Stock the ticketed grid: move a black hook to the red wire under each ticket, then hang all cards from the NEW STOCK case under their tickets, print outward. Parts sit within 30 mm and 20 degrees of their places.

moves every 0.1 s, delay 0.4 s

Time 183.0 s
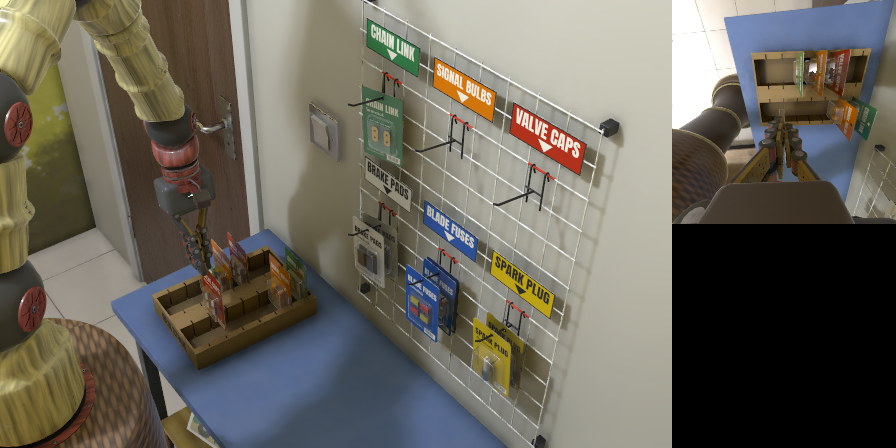C540 R434764544510598486582500557000e411607499

R526459475
R531465470
R534469468
R535471468
R535472467499499499500
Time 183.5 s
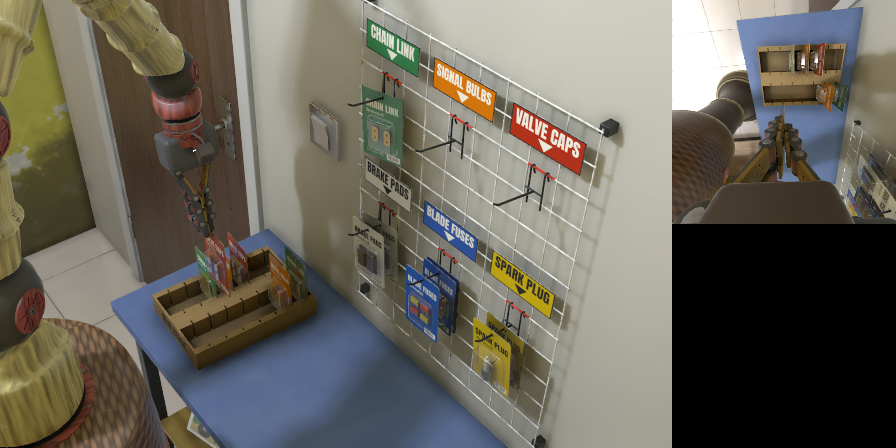C540 R442739537509599486583500556000e410593480

R535471467
R535470467
R534471466499499500500
R535471466
R536471467
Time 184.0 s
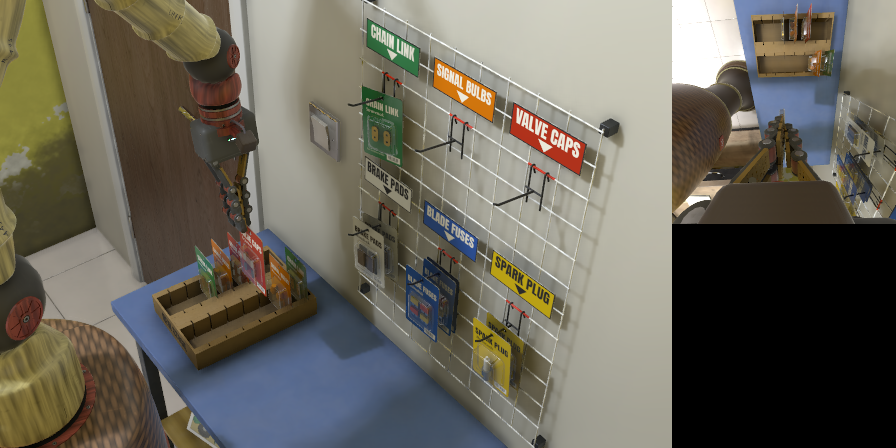C540 R461723521509599486582500557000e411585463

R536471467
R535471467499499499500
R535471466
R535471467499499499500
R535471467
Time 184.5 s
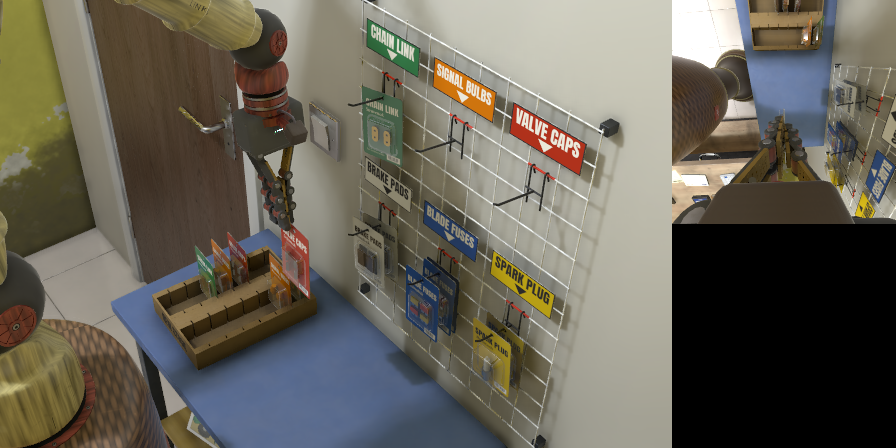C540 R480708503509599486582501558000e410581452

R535471467
R536471466499499499500
R536471466
R535471467
R535471467
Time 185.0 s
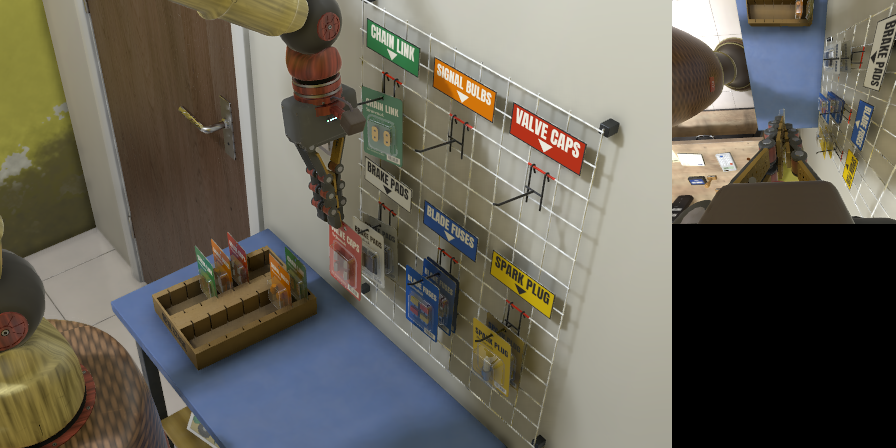C540 R499693486509599486581501559000e411579446

R535473468
R534474472499499499500
R533478481
R532483491
R532490502
